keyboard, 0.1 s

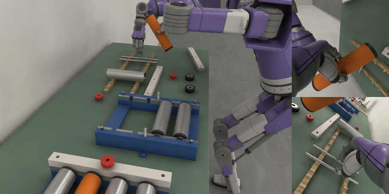R -25 475 1314, 1 100 1, -21 1 -98, 22, tips 15 29 124, 23 65 125, 7 66 125, -10 40 66. L 74 344 1223, -81 58 5, -22 -22 -95, 42, tips 15 -18 125, 21 -74 125, 3 -74 125, -12 -74 121. Base. Camera 1345, 0 51 86, 100 -1 0

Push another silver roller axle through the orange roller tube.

R> f3 L> x15
